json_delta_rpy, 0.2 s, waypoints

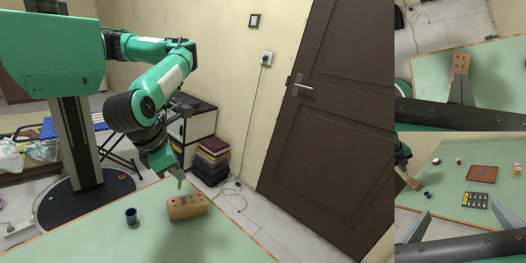R 585 -224 244, 72 45 -53, 52 -86 -3, 110. L 741 198 144, 6 50 -86, 97 -24 -7, 0. Camera 1059 7 463, -72 52 -46, 55 83 9

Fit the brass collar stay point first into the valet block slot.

{"right": {"position": {"x": 0.0, "y": 0.1, "z": 0.0}, "rotation": {"roll": -0.1, "pitch": 0.0, "yaw": 0.0}}, "left": {"position": {"x": 10.5, "y": 42.5, "z": -4.9}, "rotation": {"roll": -0.5, "pitch": -2.7, "yaw": 0.6}}}
